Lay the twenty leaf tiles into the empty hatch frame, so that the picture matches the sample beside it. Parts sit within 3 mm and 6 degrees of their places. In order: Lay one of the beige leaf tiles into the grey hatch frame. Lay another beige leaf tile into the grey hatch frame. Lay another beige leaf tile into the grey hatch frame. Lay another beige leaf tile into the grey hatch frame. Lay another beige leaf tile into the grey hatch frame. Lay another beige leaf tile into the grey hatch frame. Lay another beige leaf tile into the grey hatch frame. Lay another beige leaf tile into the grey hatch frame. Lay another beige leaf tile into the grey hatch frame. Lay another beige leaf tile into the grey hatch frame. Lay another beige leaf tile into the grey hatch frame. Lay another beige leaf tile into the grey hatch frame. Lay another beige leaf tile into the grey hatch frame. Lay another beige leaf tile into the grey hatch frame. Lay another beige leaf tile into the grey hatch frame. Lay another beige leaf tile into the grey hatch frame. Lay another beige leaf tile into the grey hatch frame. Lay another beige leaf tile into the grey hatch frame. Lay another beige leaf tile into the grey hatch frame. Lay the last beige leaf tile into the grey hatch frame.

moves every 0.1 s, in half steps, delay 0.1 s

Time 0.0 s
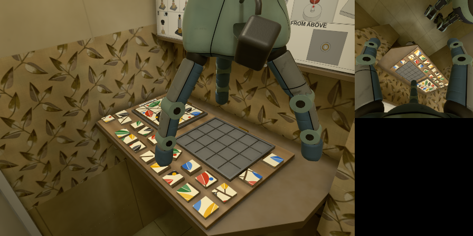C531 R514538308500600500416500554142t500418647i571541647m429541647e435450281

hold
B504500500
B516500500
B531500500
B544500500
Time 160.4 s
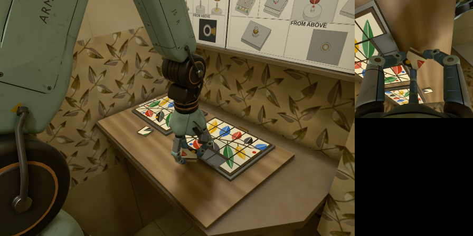C531 R502607384498600508402497522044t500473646i528515646m473514646e480467345

R541502541507576508500
R539506537507572508500i482493494m518493493
R530510530505556508500
R519512517502534506500
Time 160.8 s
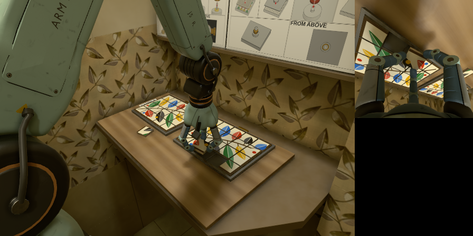C531 R511608393498599513432489572044t500473646i528515646m473514646e485472348

R509512507502518502500
R502512504
R500508502
R500504500
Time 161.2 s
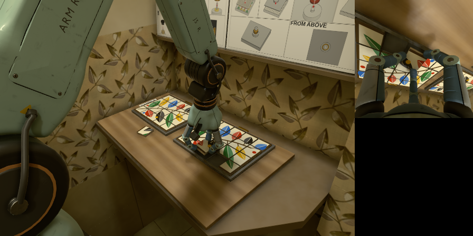C531 R513610394498599514438488578044t500473646i528515646m473514646e486474349

hold
R500500500500500500500
R500500500
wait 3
R502506498m519494493
R502510496
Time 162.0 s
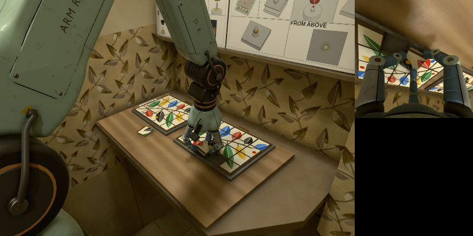C531 R513611394498599514438488578044t500473646i528515646m473514646e487474350

R502512498
R502510498
R500508500
R500504500500500498500
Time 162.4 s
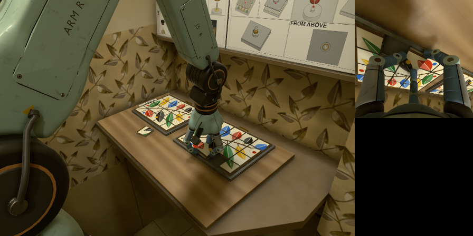C531 R513613394498599514438488578044t500473645i528515646m473515646e488476351

R500502500
Rt500509497i481493493
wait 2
Rt500504498i490497497m510496497
Rt500499500i500499500m501500500
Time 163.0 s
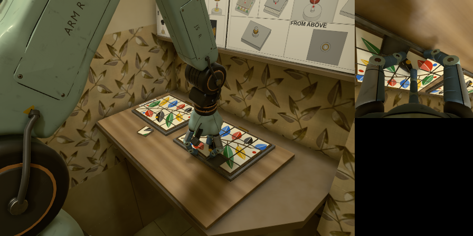C531 R513614394499599514438488578044t500473646i528515646m473515646e488476351

Rt500498500i502501500m498501500
Rt500496500i503502500m497502500
Rt500496500i503503500m497502500
Rt500495500i502502500
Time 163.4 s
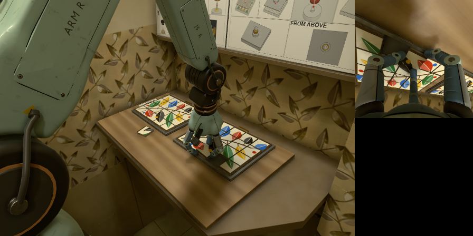C531 R513614394499599514438488578049t500471646i530516646m471516647e488476351

Rt500496501i500501500
Rt500496501m499501500
R500496500
R500488500
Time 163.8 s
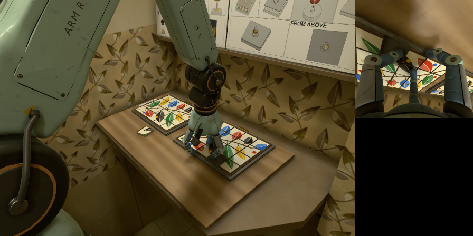C531 R513614394499599514438488578056t500465646i532518646m469517647e488476351

R496482504498504502500
R487476511498510502500
R468476524498522502500
R445480540496540504500
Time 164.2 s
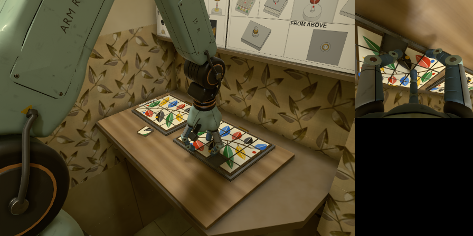C531 R512610395498599513441488580057t500464647i531518646m468518647e486474350

R426484555492554507500
R416486564492562507500
R409490569492568507500
R409496569492570507500
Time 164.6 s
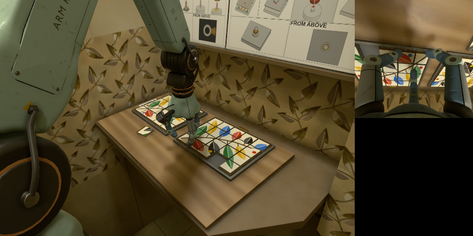C531 R497606406499600509475491596057t500464647i531518646m468518647e477473354

R409502569494570504500
R409506569494570502500
R412510564494568502500
R420514560494562502500
